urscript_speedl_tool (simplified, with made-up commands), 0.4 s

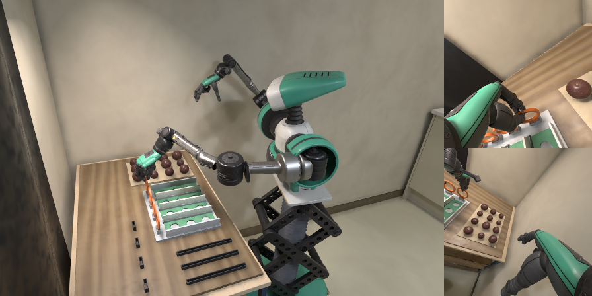R -53 490 1519, 0 100 0, -99 0 -12, 96, tips 15 -12 123, 23 106 124, 6 106 125, -10 40 67, -21 39 60. L -301 708 1089, -5 100 -2, 90 6 44, 1, tips 15 -36 124, 23 -51 126, 6 -53 125, -10 -43 56, -22 -42 51. Base. Camera 1681, 2 45 89, 100 -4 0

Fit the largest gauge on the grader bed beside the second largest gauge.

right: speedl(in_tool([0.000, 0.000, 0.000, 0.00, 0.00, 0.00]), a=5)
right: rq_move(0)
right: set_thumb([0.000, 0.000, 0.000])
right: set_index([0.000, 0.000, 0.000])
right: set_middle([0.000, 0.000, 0.000])
right: set_ring([0.000, 0.000, 0.000])
right: set_little([0.000, 0.000, 0.000])
left: speedl(in_tool([-0.002, 0.000, 0.018, 0.00, 0.00, 0.00]), a=5)
left: rq_move(255)
left: set_thumb([0.000, 0.000, 0.000])
left: set_index([0.000, 0.000, 0.000])
left: set_middle([0.000, 0.000, 0.000])
left: set_ring([0.000, 0.000, 0.000])
left: set_little([0.000, 0.000, 0.000])
set_base([0.000, 0.000, 0.000])
